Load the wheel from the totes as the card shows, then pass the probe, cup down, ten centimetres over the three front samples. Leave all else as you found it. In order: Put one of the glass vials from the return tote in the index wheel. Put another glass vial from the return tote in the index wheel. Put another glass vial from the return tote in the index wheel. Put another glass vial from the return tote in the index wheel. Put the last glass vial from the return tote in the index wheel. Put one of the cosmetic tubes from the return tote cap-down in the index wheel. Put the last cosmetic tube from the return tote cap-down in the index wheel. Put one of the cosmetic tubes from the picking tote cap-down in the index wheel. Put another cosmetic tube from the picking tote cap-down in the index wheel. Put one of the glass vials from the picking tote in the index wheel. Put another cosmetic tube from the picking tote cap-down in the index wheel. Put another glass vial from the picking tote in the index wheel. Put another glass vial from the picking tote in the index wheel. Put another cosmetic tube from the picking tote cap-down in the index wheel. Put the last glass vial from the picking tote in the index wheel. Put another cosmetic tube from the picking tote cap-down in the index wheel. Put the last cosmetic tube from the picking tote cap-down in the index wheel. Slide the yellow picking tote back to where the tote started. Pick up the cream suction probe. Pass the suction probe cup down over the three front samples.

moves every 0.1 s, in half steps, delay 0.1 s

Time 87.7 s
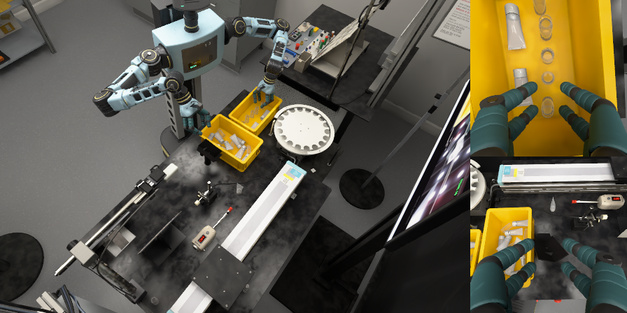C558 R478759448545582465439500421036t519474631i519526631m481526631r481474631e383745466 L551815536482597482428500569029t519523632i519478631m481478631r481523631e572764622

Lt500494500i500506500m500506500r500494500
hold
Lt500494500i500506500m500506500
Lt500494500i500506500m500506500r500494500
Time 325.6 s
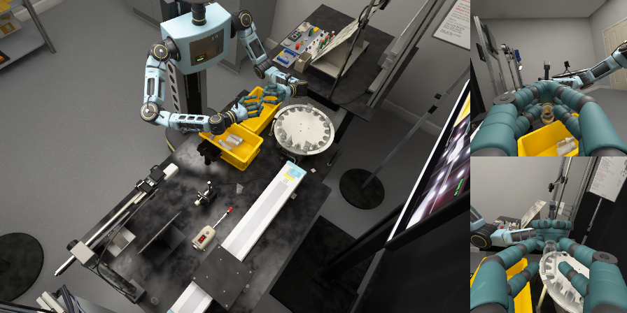C558 R538761487580500560558474423031t518476631i519523631m481523631r481477631e422774477 L546757494416475451446522581000t519504631i519492631m481484631r481513631e554796582

R496500500t500501500 L501496503
R479500487497500501500 L513488509501498498500
R461502476492500503500 L527482513505494498500t500498499
R446508469479498505500 L547486504513484497500
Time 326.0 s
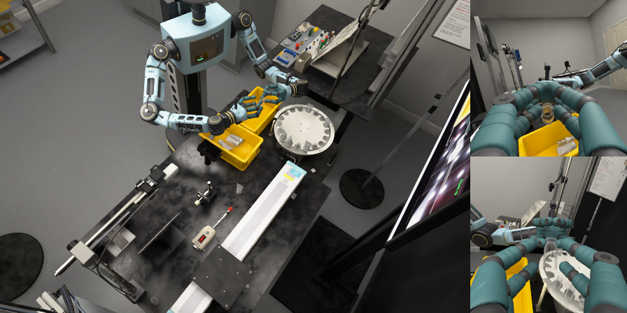C558 R535761485580501560558473423030t518477631i519523631m481523631r481477631e420774477 L548755495417476450445522581000t519504631i519491631m481484631r481513631e556796583

R440514472463494511500t500503500i500497500m500497500r500503500 L566498489520472496500
R441524479440490517500i500495499m500495499r500505499 L590512467530458493500
R445534488421486523500i500497500m500497500r500503500 L609522452540444491500
R449538495410482527500t500503500i500495499m500495499r500505499 L621528442547436492500i500503499
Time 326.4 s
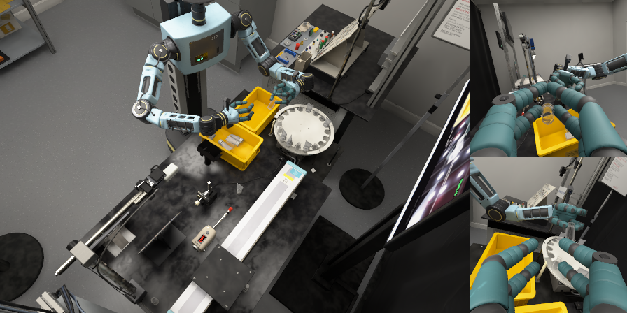C558 R526765481577521560563460433025t518479631i519520631m481520631r481480631e414770476 L560756491426486434433514573000t519504631i519492631m481484631r481513631e560794585

R453538496412478528500t501500500i500500501m500499500r500501500e490438484 L627530439549432491500
R459532497427478524500t500500501m500501500r500499500 L628532437549430491500
R468524497445480520500t500499500 L629530435550430489500
R474520498455480518500i500501500 L630530433550430489500
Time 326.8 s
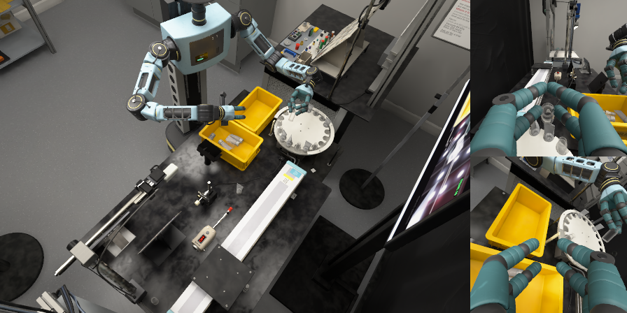C558 R518773480563561547577445469024t519480631i519520631m481519631r481481631e411758473 L585763477461516409408499539000t519504631i519491631m481484631r481513631e569785587

R475520501456478520500 L628530432550430489500
R468528502446470527500 L624530435548432488500
R463532502439464532500 L616534439544436488500
R464530500444464532500 L590544454536448491500
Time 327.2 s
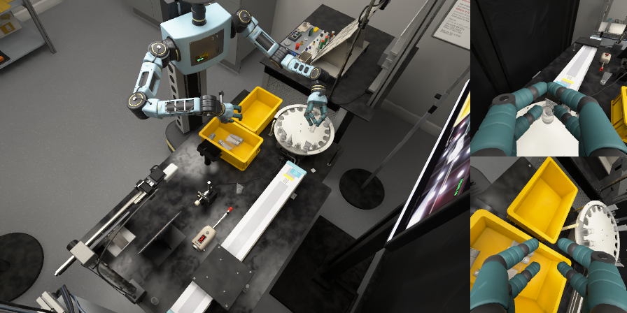C558 R512778479546582534587451499024t519480631i519520631m481520631r481480631e414754472 L608770465498544410400499502000t519504631i519491631m481484631r481513631e573771578

R470524501454468529500 L565554468526462493500
R475520501465472525500 L538562483516476495500
R477522502469472527500 L518560491509486496500
R470530503461462537500 L505542498
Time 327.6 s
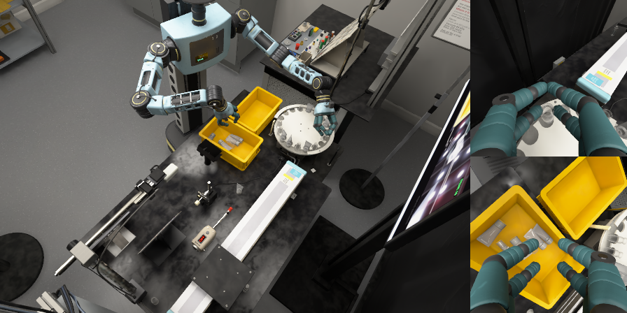C558 R507783478527594519591469526024t519480631i519520631m481520631r481480631e418751471 L617780461514554417401502484000t519504631i519491631m481484631r481513631e571766571

R461538503453452548500e555478497
R456544503449442557500e562470497
R456544503452440561500e564460498
R462538501461450554500e557456502 Le497498496
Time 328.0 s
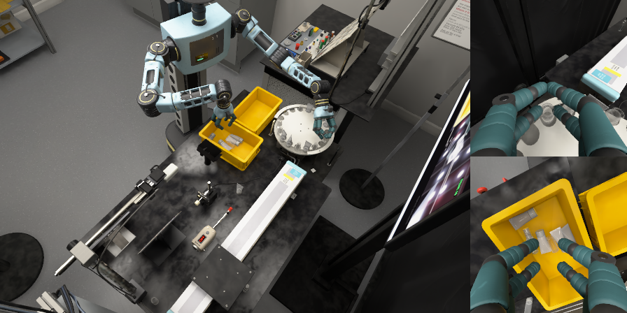C558 R499791478494600494582508557024t519480631i519520631m481520631r481480631e427747471 L618783461516555418401503483000t519504631i519491631m481484631r481513631e570767571

R470528501472462542500e545458505
R481516502483480525500e530474504
R490506502492490512500e513486502
hold
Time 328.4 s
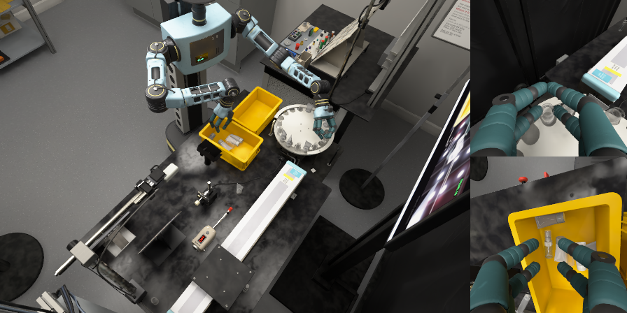C558 R495794477478595479568530567024t519480631i519520631m481520631r481480631e432742471 L618783461516555418401503483000t519504631i519491631m481484631r481513631e570767571

hold
hold
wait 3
L496498504
hold
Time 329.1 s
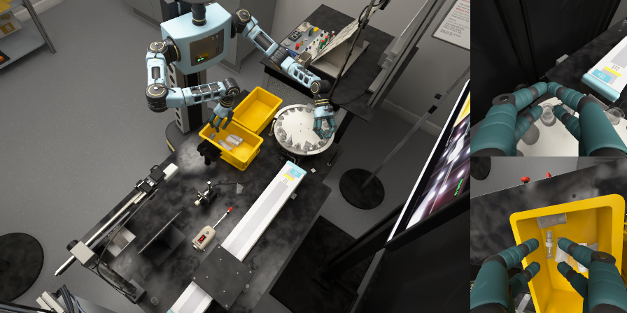C558 R495794477478595479567531568024t519480631i519520631m481520631r481480631e433741471 L618783461516555418401503483000t519504631i519491631m481484631r481513631e570767571

hold
hold
R499520502504500497500 L498508499502500501500
R499544502508500493500 L496518498504500502500
R497574501509502491500 L496528498
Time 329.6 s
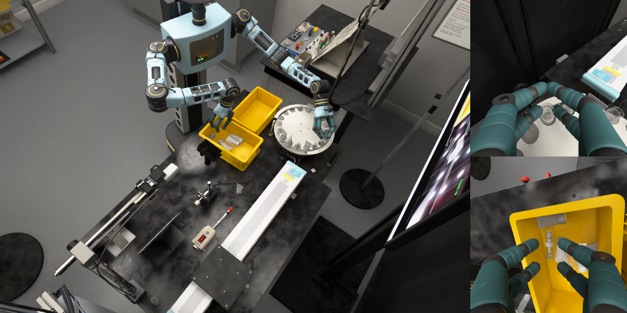C558 R495795477478595479567530568024t519480631i519520631m481520631r481480631e433741471 L618783461516555418401503483000t519504631i519491631m481484631r481513631e570768571

R498590499506502492500 L497530501
R497594501 L498532504
R499584502 L498528504
R498568504 L498520504
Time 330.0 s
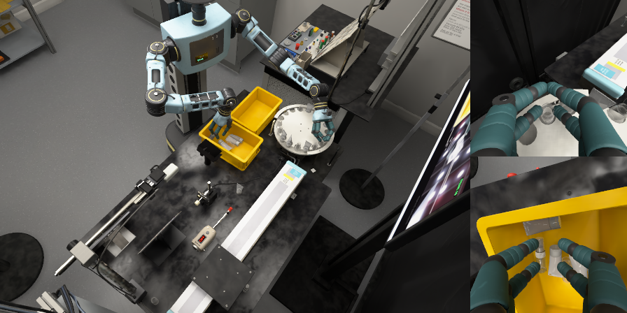C558 R495811477481597484569525568024t519480631i519520631m481520631r481480631e431750471 L618789460515556419401502483000t519504631i519491631m481484631r481513631e569769570

R497552501
R497530501
R497514501
hold
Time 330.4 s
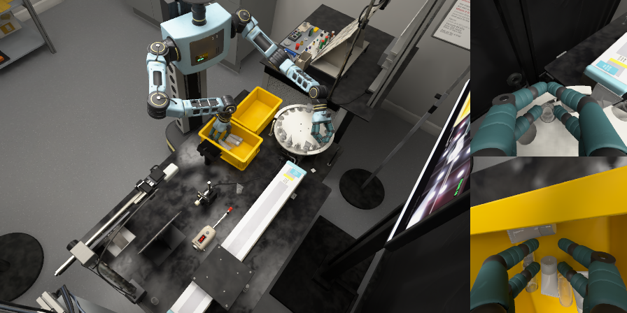C558 R495820477482597484569525569024t518480631i519520631m481520631r481480631e431753471 L618791461515556419401502483000t519504631i519491631m481484631r481513631e569769570

Rt500504500i500496500m500496500r500504500
Lt500503500i500499499m500503499r500497499
Rt500504500r500504500 Lt500511500i500492500m500499499r500503499
R497500501t500501499i500497499m500497499r500504499 Lt500516500i500488500m500496500r500506500
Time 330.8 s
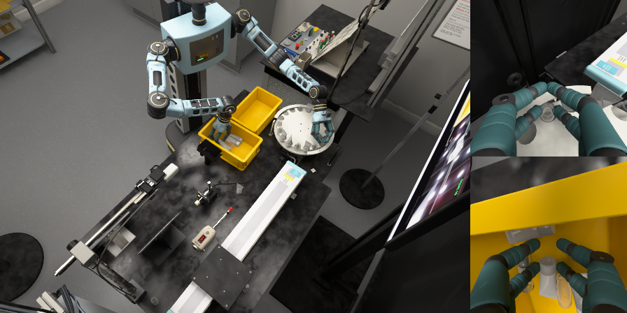C558 R495820477482597484569524569018t518483631i519517631m481518630r481481631e431753471 L618791461515556419401502483000t519505631i519491631m481484631r481513631e569769570

Rt500503498i500493497m500493498r500509497 Lr500507500
Ri500493497 L497498501
Rt500504499i500493498m500491498r500511497
Rr500510497 Lr500501500
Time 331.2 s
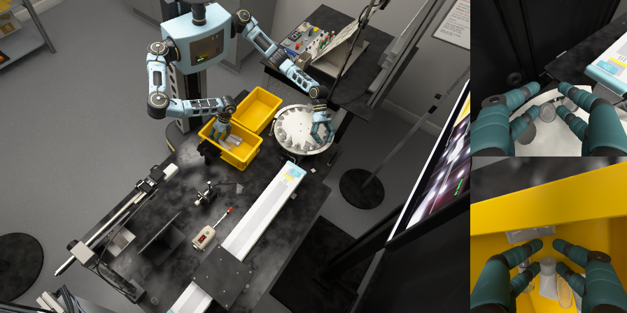C558 R495820477482597484569524569010t518486629i519512629m481516630r481482631e431753471 L618792460515556419401502483024t519520631i519480631m481480631r481520631e569769570

Li500500501
Rt500501500m500491497 Lt500499500i500501500
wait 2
R499480502t500496502i500508503m500499500r500502500 L496478503
R499456502m500499501r500503500e499474497 L496458503
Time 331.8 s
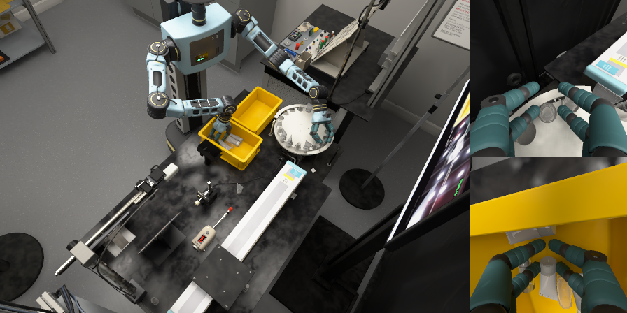C558 R495820477482597484569524568003t518489629i519508628m481516631r481483631e431753471 L617791460515556419401502483024t519520631i519480631m481480631r481521631e569769570

R499426502 L498430504
R499410502 L498418504
R499414502m500497499r500505499 L498418504
R499432502m500496499 L496434503
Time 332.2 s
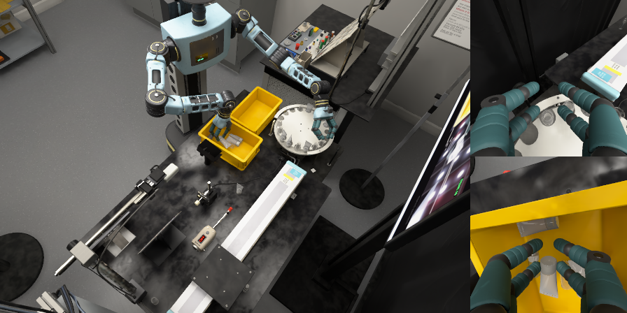C558 R495810477482597484569524568014t518485631i519515631m481518632r481482632e430748471 L618782460515556419401502483024t519520631i519480631m481480631r481521631e570766570

R498458499m500495499r500505499 L497460501
hold
Rr500505498 L499494502
Rm500494498r500506498
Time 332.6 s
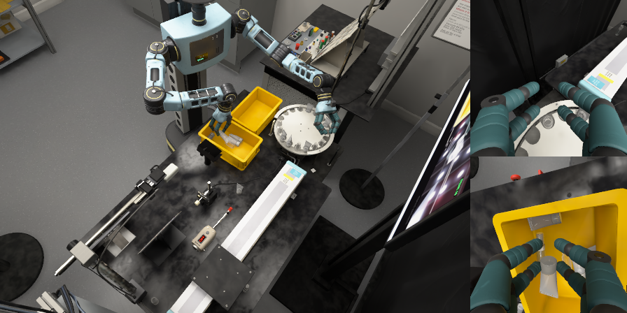C558 R495801477482597484569524569014t518485631i519515631m481517632r481483632e430744471 L617774460515556419401502483024t519520631i519480631m481480631r481521631e570762569

hold
R499496502r500506498 L493498505501500503500
R503478504502498496500m500493498r500507498 L472490511506500510500
R509458504500494491500 L445482520515500519500
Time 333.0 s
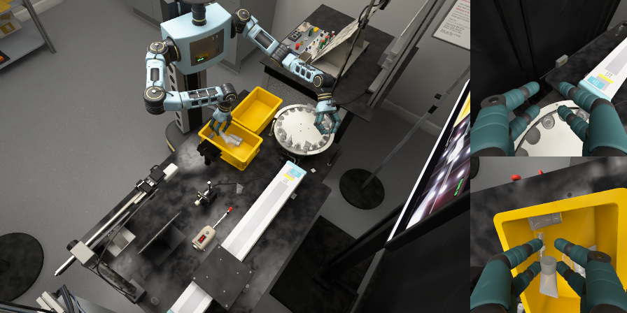C558 R495801477482597484569524569014t518485631i519515631m481517632r481483632e430744471 L617773460515556419401502483024t519520631i519480631m481480631r481521631e570762569

R527448509499486479500m500493497r500507497 L406468531526500533500e506486501
R547448513500476464500r500508497 L375458540537502546500
R576452518501464445500m500492497 L353450547544502556500
R600454523503452428500 L345450550546502559500t500505500i500495500m500495500r500504500
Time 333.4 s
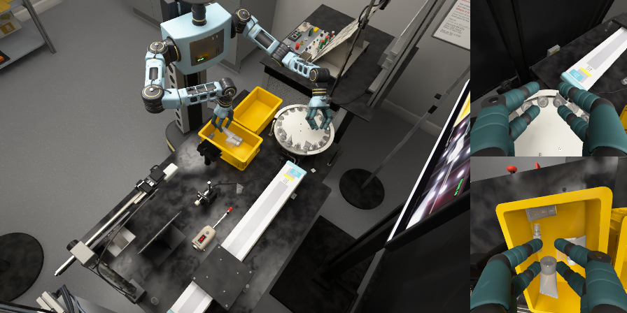C558 R500793478493598483566517573014t518485631i519515631m481517631r481483632e428742471 L604769465505568427402488482024t519520631i519480631m481480631r481521631e571761570

R614454526502446416500e460518500 L343450549546502559500
R622454528500442411500m500492497r500509497 L346452548547502557500m500496500
R621454527500442411500 L359462545543504553500
R615458524500446415500m500491497 L376478541537504543500
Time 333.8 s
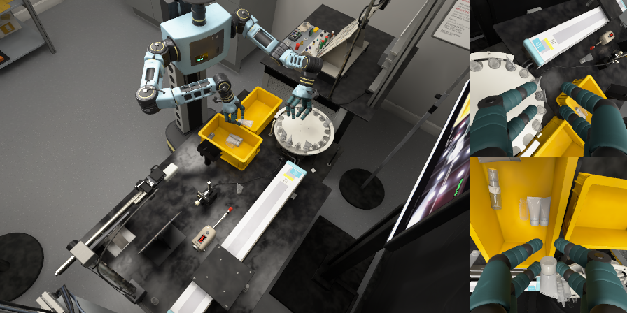C558 R520785483541590489542491590015t518485631i519515631m481517631r481483631e423744471 L577761473478582447411461476032t519524631i519476631m481476631r481524631e568757565

R595466521500456428500 L405504533525502530500e488512492
R572474514501466445500r500510496 L429522525515502519500e501522507
R540484509502480465500m500491497 L460522518
hold
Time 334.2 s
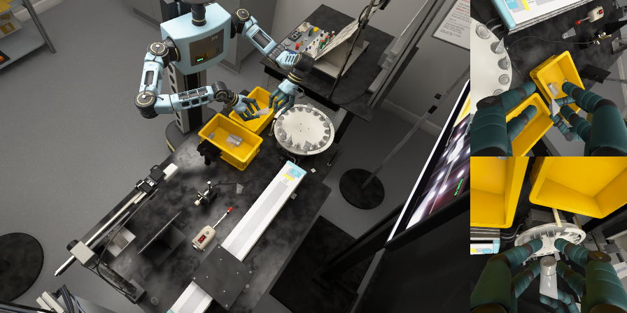C558 R538778486576565507509479597015t518485631i519515631m481516631r481483631e421752471 L558760479462583460420448469033t519525631i519475631m481475631r481524631e566758562

Rm500490497r500511496 L493502505
R499500502499500497500
hold
hold
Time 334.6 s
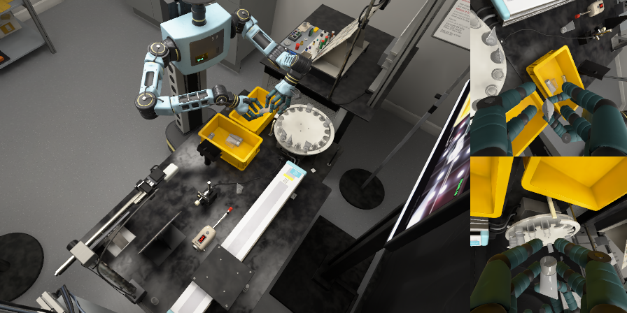C558 R540777487580559510503479598015t518485631i519515631m481516631r481483631e421754471 L556762480459583462421447469033t519525631i519475631m481475631r481524631e566760563

Rm500489497
Rr500512496
L499500502
hold
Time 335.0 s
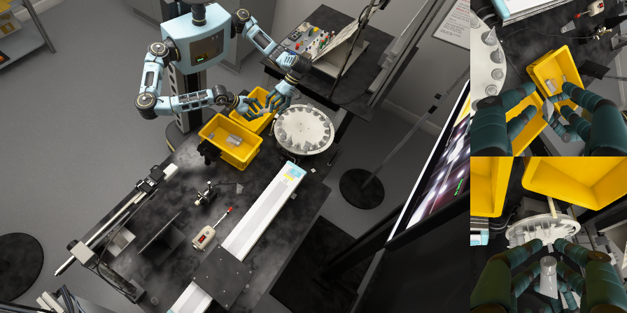C558 R540777487580559510503479598015t518485631i519515631m481516632r481483631e421754471 L556762480459583462421447469033t519525631i519475631m481475631r481524631e566760563

hold
Rm500488496r500513496 L494512504509492496500
L487522504517484493500e499494497
L477534506517486493500e503500504
L473534509511490496500e504510509
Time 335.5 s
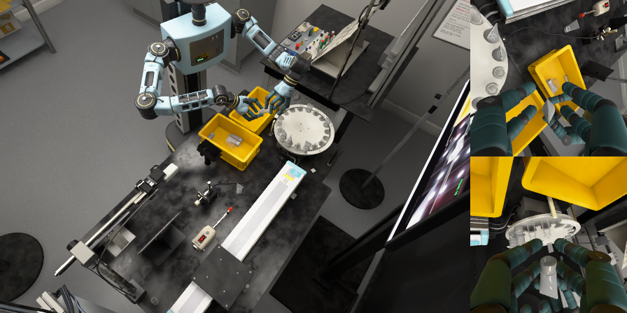C558 R540777487580559510503479598015t518485631i519515631m481516632r481484632e421754471 L554765480464586465422451461033t519525631i519475631m481475631r481524631e566759563

L480526508
Rm500487495r500514495
hold
Lt500495500i500505500m500505500r500495500
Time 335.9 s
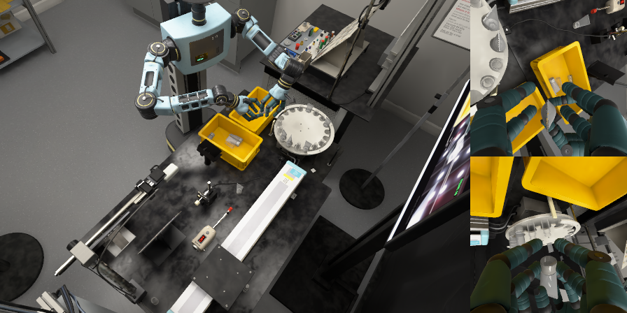C558 R540777487580559510503479598015t518485631i519515631m481516632r481484632e421753471 L551769481465588467423453457033t519525631i519475631m481475631r481524631e567761564

Rr500514494
Lm500505500r500495500
Rm500487495 Lt500495500i500505500m500505500r500495500
Rr500515494 Li500504500m500505500r500495500
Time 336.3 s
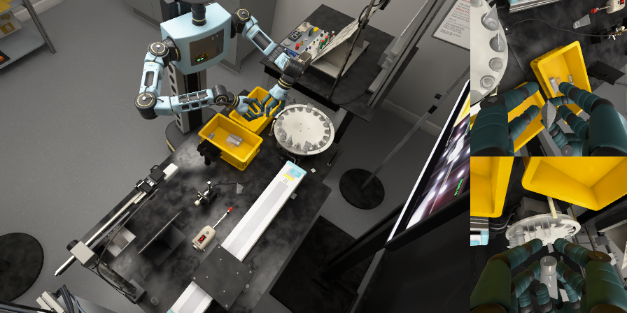C558 R540777487580559510503479598015t518485631i519515631m481516631r481484632e421753471 L551769481465588467423453458025t519520631i519479631m481480631r481520631e567761564

Rm500486495 Lt500499500i500501500m500501500r500498500
Lt500498499i500505498m500506498r500494498
Lt500496498i500508497m500509496r500490496
Rm500486494 Lm500510496
Lt500496499i500506499m500510497r500489497
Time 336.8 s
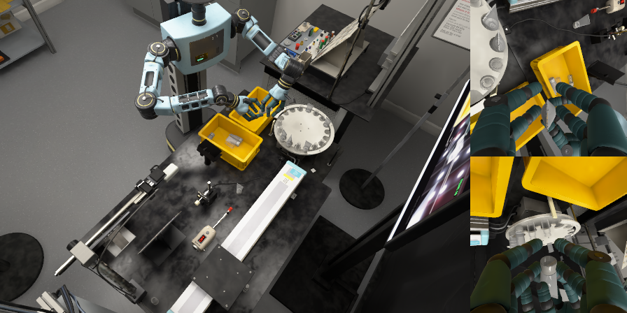C558 R540777487580559510503479598015t518485631i519515631m481516631r481484631e421753471 L551769481465588467423453458012t519515630i519487629m481483631r481517631e567761564

Li500504499m500510497
Rr500516493 Lr500490497
Rm500485494 Lt500499500i500501500
hold
Lt500504502i500493503m500502500r500498500
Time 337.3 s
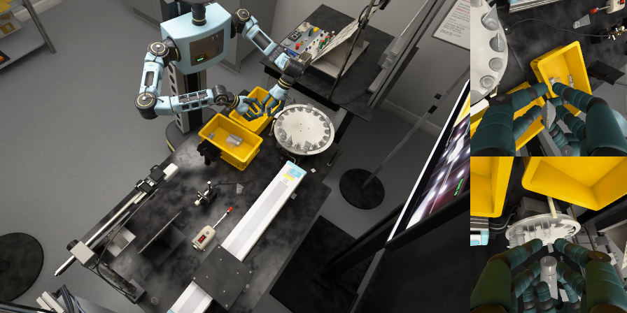C558 R540777487580559510503479598015t518485631i519515631m481516631r481484631e421753471 L551769481465588467423453458004t519512629i519491628m481483631r481517631e567761564

hold
Rr500516493
Lm500504500r500497499
Rt500494500i500506500m500491495r500510494 Lr500496499
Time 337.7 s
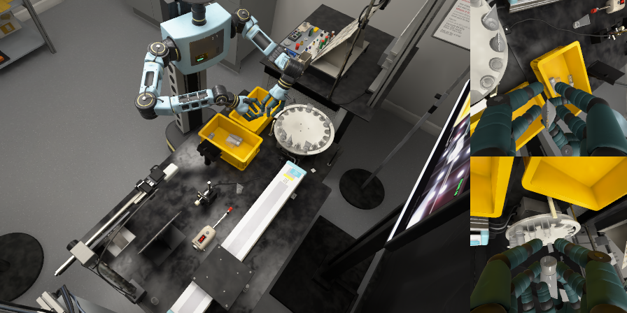C558 R540778487580559510503479598015t518485631i519515631m481516631r481484631e421753471 L552769481465588467423453458014t519515631i519485631m481482631r481518632e567761564

Rt500491500i500509500m500495496r500506495
Rm500496496r500505495 Lm500505499r500495498
Rm500498497r500504496
Rm500499498r500502498 Lr500494498
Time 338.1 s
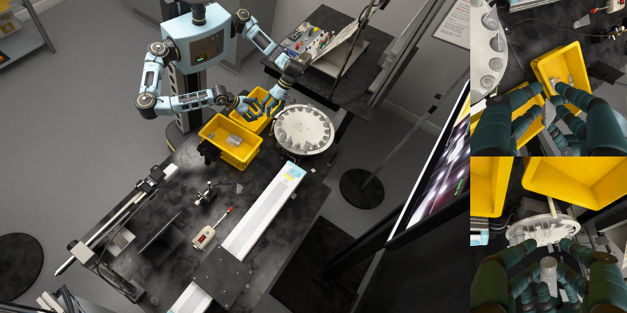C558 R540778487580559510503479598030t518477631i519523631m481517629r481483629e421753471 L551769481465588467423453458015t519516631i519485631m481482632r481518632e567761564

Rm500500499r500501499 Lm500506498
Rm500501500r500499500
Rm500501501r500498501 Lr500493498
Rm500502501r500497501 Lm500506498
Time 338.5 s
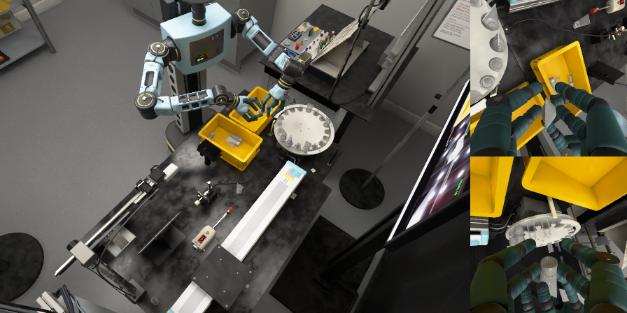C558 R540777487580559510503479598032t518476631i519524631m481519629r481482628e421753471 L551769481465588467423453458015t519516631i519485631m481483632r481518631e567761564

Rm500503501r500496502 Lr500492498
Rm500504502r500495502 Lm500507497
Rm500504502r500495502 Lr500492498
Rm500503501 Lr500492498
